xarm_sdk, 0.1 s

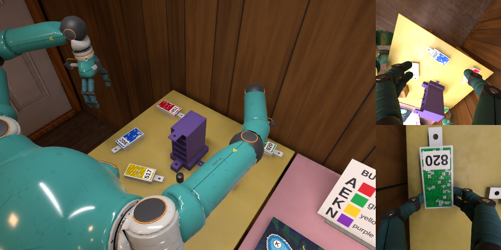R 665 -300 22, -1 -18 -98, -100 7 0, 50, tips 0 -33 145, 12 33 146, -12 33 146. L 405 221 258, 3 -9 -100, 96 29 0, 102, tips 0 60 146, 12 -59 147, -12 -59 147. Base. Camera -76 -385 832, 61 33 -72, 47 -88 0
right.set_servo_cartesian([664.9, -300.3, 21.5, 180.0, -10.4, -94.3])
right.set_gripper_position(335)
right.move_thumb(0.0, -33.4, 144.9)
right.move_index(11.5, 33.5, 146.3)
right.move_middle(-11.5, 33.4, 146.3)
left.set_servo_cartesian([404.9, 220.8, 257.8, -179.9, 5.5, 107.0])
left.set_gripper_position(689)
left.move_thumb(0.0, 60.2, 145.5)
left.move_index(11.5, -58.9, 146.6)
left.move_middle(-11.5, -59.3, 146.8)
base.move(0.0, 0.0, 0.0)

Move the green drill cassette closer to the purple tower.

right.set_servo_cartesian([664.4, -297.1, 34.8, 180.0, -10.4, -94.3])
right.set_gripper_position(237)
right.move_thumb(0.0, -5.5, 135.4)
right.move_index(11.5, 11.1, 140.4)
right.move_middle(-11.5, 11.0, 140.4)
left.set_servo_cartesian([404.6, 220.7, 257.7, -179.9, 5.5, 107.0])
left.set_gripper_position(691)
left.move_thumb(0.0, 59.9, 145.4)
left.move_index(11.5, -58.9, 146.5)
left.move_middle(-11.5, -59.4, 146.5)
base.move(-0.1, 0.2, 0.0)
